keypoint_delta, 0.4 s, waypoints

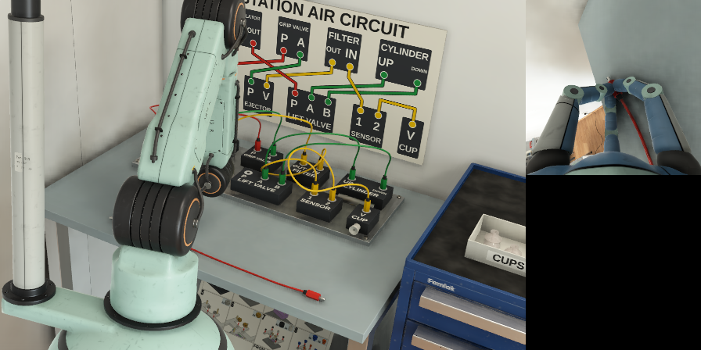R -258 921 1412, -80 58 17, 57 82 -11, 3, tips 0 -7 141, 11 2 143, -11 1 143. Base. Camera 934, 3 49 87, 100 -6 0

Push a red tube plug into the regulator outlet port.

R500500500496495501504507499t500513492i474490481m526492481 B500500500
